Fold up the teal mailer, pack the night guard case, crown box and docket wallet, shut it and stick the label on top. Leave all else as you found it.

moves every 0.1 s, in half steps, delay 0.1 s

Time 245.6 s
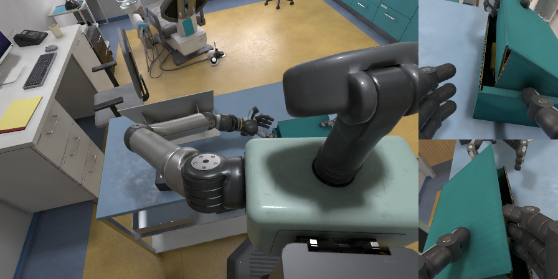C552 R594692415413545480489522597037t500471644i523523646m500526647r477532645e669620356 L544702414591541508515487402070t500545645i523458647m500457647r477457647e423640366

hold
hold
R502506499t500508498i500492498m500493498
R501508502504498499500t500501500i500500501m500500501
R501508504506498501500t500499500i500501500m500501500r500501500 Lt500496500
R499506506506498501500
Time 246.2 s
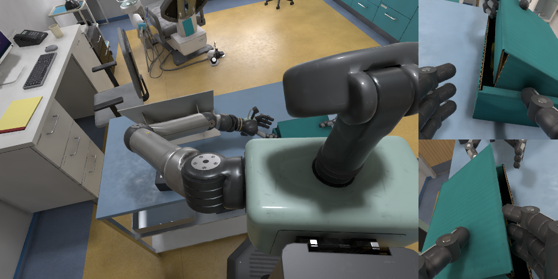C552 R594693415413546480490523597038t500471644i523523646m500526647r477532645e668620357 L544702414591541508515487402070t500545645i523458647m500457647r477457647e423640366

R499504506t500500499i500501499m500499499r500501500
R499506506504500499500m500500499r500502500
R500506507506500501500t500498500i500505500m500504499r500506500
R500508507506500501500t500494500i500512500m500511499r500512501
R500508510507500500500t500489500i500516500m500513499r500519501
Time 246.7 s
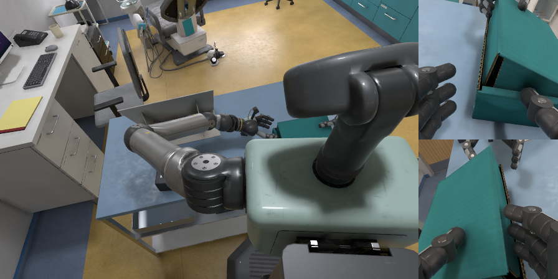C552 R594693417413546481489519598046t500466644i523525646m500529647r477533645e667621357 L544702414591541508515488402069t500544645i523458647m500457647r477457647e423640366

R500510510507500500500t500485500i500517500m500513500r500525501
R500512510507500500500t500484500m500509500r500523500 Lt500497501
R498510508510500500500t500486500i500507500r500505500 Lt500497501
R498508508513500501500r500496500
R499506506511500502500r500492501
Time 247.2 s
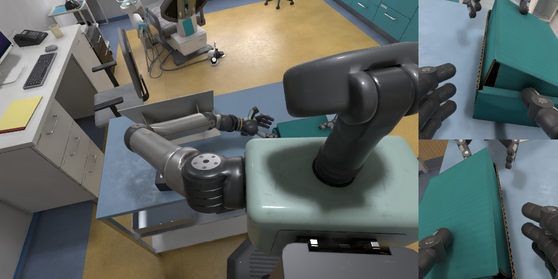C552 R594695419413547483488513598076t500451644i523543646m500544647r477556646e667622358 L544702414591541508515487402070t500545645i523458647m500457647r477457647e423640366

R499504503t500498500r500494500
Rt500500501r500495500
Rt500502500r500496500
R500502500t500504500r500497500
Rt500505500
R498502501504500499500t500506500 L498524494
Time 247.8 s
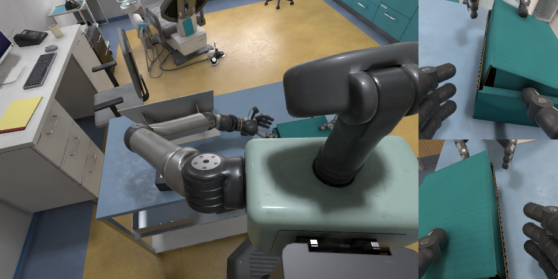C552 R594696420413547486488508599082t500446644i523545646m500545647r477547646e667623358 L544702414591541508515487402070t500545645i523458647m500457647r477457647e423640366

R499502503507500500500t500506501 L495514493t500497500
R499504503508500502500t500507501 L494504495t500497500
R499506503t500507501 L489494495
R498508501506500501500 L478484493
R497508499507500500500t500505500 L465474495t500499500
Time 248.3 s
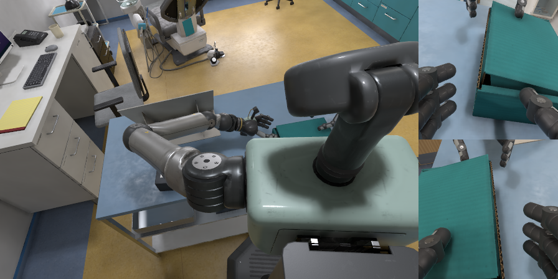C552 R594697421413547488488504599078t500450645i523545646m500545647r477546646e667623357 L543701414590543509515488402068t500543645i523458647m500457647r477457647e422639365

R499510498508500502500 L456470492t500502500
R499512498508502502500t500504500 L453472491
R500514500507502500500t500503500 L462478494
R500510500
R500512500503500501500t500502500 L497498499
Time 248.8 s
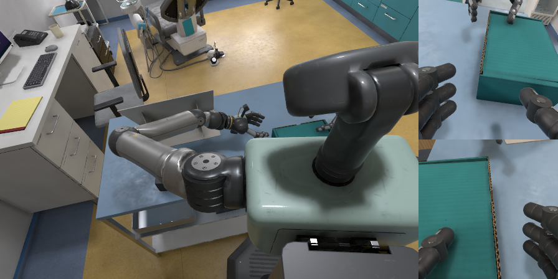C552 R593700422412547491489498599074t500453645i523545646m500545647r477546646e668625356 L532694412589544510516491402069t500543645i523458647m500457647r477457647e414634357

R500518500t500502500 Lt500501500
Rt500502500
R502518499
R501518497
R501518497
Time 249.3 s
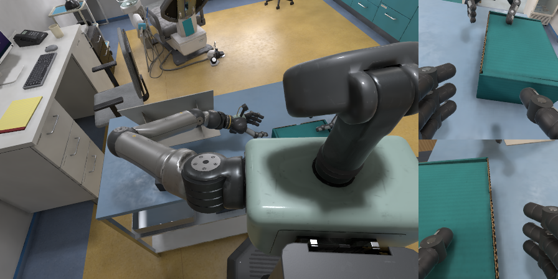C552 R593700422412546490488499599076t500452645i523545646m500545647r477546646e667626357 L532694412589544510516491402069t500544645i523458647m500457647r477457647e414633357

hold
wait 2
R501518497508500497500
L503500501
hold
R502518496 L503500501
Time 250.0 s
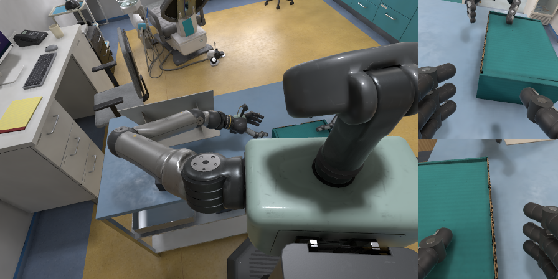C552 R593700422412546490488499599076t500452645i523545646m500545647r477546646e667626357 L532694412589544510516491402069t500544645i523458647m500457647r477457647e415633358

hold
Rt500503501
R502516496t500501501i500502500m500502500r500501500 L496498498503502501500e499492503
R502502496t500497501i500506500m500506500r500505500e507492495 L477492494514506500500
R503486498t500492501i500509500m500509500r500508500 L457486493528510498500
R511468498t500487500i500511500m500511500r500511500 L446482488533514499500
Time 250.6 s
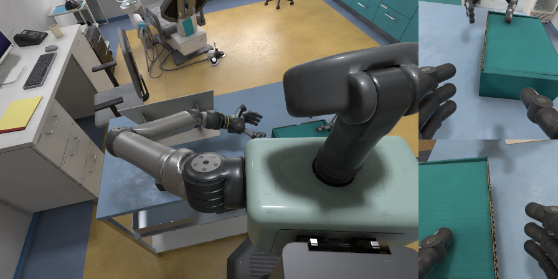C552 R593700422412547490488499599080t500451645i523548647m500548647r477548646e667625357 L529693412590543511513498401069t500544645i523458647m500457647r477457647e413632356

R522452497t500485499i500511500m500511500r500511500 L445482487535516498500
R533448499t500485499i500512500m500512500r500512500 L445482487535516498500
R543450502504498499500t500487499i500512500m500512500r500512500 L443484488535514498500
R544462501508492497500t500489500i500511500m500511500r500511500 L444484489535514498500
R548472499511486495500i500510500m500509500r500508500 L444484489535514498500
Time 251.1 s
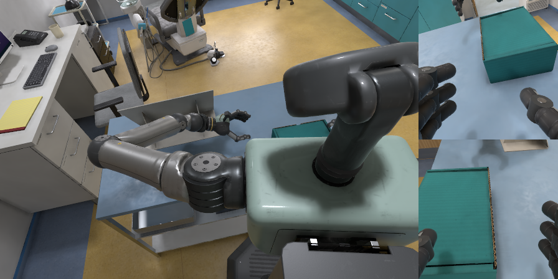C552 R602688423413548492487494599117t500432645i523566647m500566647r477566647e671618353 L513688409592537512500531405069t500544645i523458647m500457647r477457647e406627345

R544486494517480493500t500495501m500506500r500506500 L446484491534514496500
R546494493522476490500t500496500 L444484489534516496500
R547500490524474489500 L444482489535516498500
R548500489525472490500 L444482489535514498500
R545502488523472491500 L446484488533514499500
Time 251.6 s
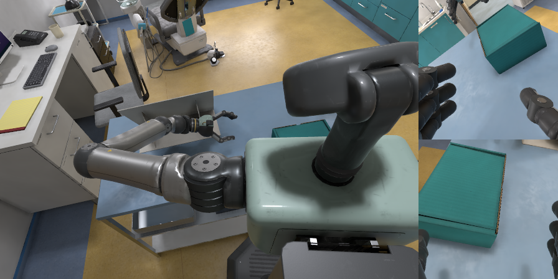C552 R615686421419557484467479592126t500425645i523574647m500574647r477574647e669608355 L498684407594531511489561421069t500544645i523458647m500457647r477457647e402624335

R547502490524474489500e476478519 L444484489535514498500
R547502490524474489500e481484518 L446482491535516498500
R548502489524472489500e481484518 L444482489535516498500
R547502490524472489500e484484516 L446482488534514496500
R545502488524474489500e488484508 L444482489534514496500
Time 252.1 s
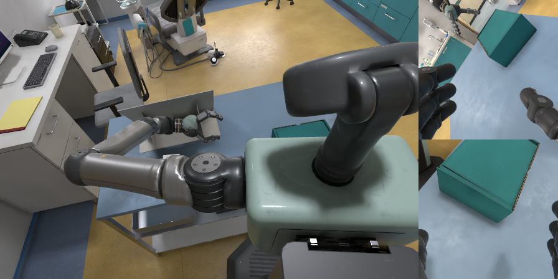C552 R628687419430568480443463574126t500424645i523574647m500574647r477574647e665601358 L483679405596526507481583448069t500544645i523458647m500457647r477457647e399621328

R545500488524474489500e492486506 L447482490535514498500
R547502487524472489500e495488503 L447480490535514498500
R547502487525472490500e499492498 L447482490535516498500
R545502488525474490500e503494493 L447482490533516499500
R545502488524474489500e508496490 L447482490533514499500
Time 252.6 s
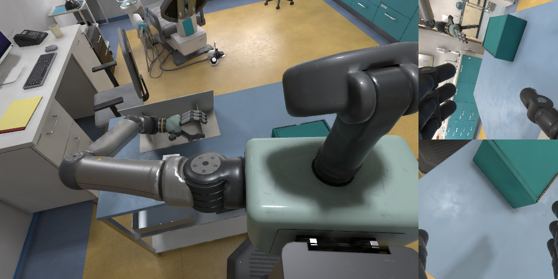C552 R641688416442579482424455547126t500424645i523574647m500574647r477574647e665597358 L468675402597522502479596480069t500544645i523458647m500457647r477457647e399619324

R547504487524472489500e513500487 L450482491532514497500
R547502487525472490500e516508484 L471488493521510498500
R547502487525474490500e520510479
R547502487524474489500e522510475
R547502487524474489500e522510473
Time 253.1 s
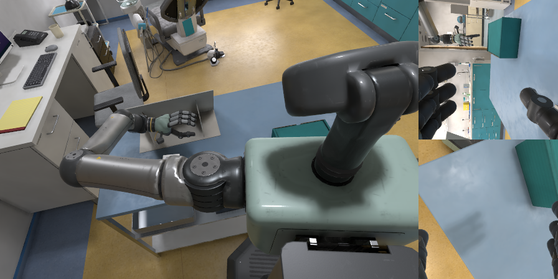C552 R652689414453587487412456519126t500424645i523574647m500574647r477574647e670598352 L459672401598521499479598500069t500544645i523458647m500457647r477457647e399619326

R546502486522474490500 L501500497
R543502488522476490500
R526500492515484494500
hold
hold
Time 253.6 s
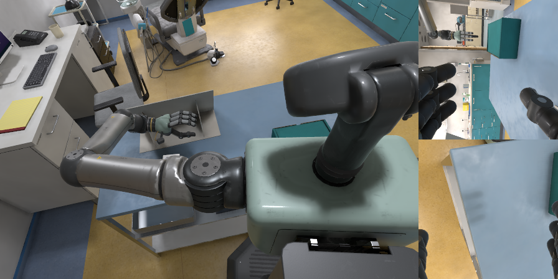C552 R664689411463593496408463491126t500424645i523574647m500574647r477574647e676598343 L459672401598521499479598500069t500544645i523458647m500457647r477457647e399619326

R500500500
hold
hold
hold
R501498494 L501498494
R500496493 L501496494
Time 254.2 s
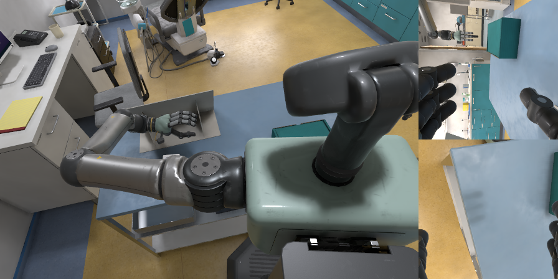C552 R664690411463593496408463491126t500424645i523574647m500574647r477574647e676598343 L459672401598521499479598500069t500544645i523458647m500457647r477457647e399619326

hold
L501498497
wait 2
Lt500502500i500496501m500498500r500497500
Lt500510502i500486500m500491502r500481500
Lt500519503i500464497m500480502r500464496
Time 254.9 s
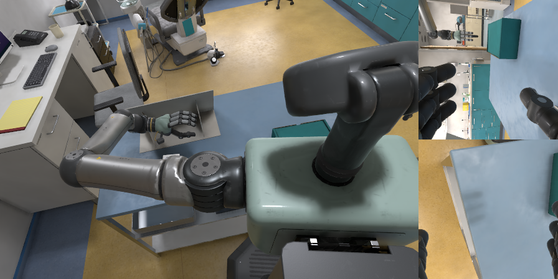C552 R664689411463593496408463491126t500424645i523574647m500574647r477574647e676598342 L459672401598521499479598500070t500544645i523457647m500457647r477457647e399618326

Lt500527500i500454490m500473500r500449485
Lt500521499i500459486m500477498r500462486
Li500477488r500475487
Lt500509498i500487491r500489492
Lt500505498i500491493r500494495
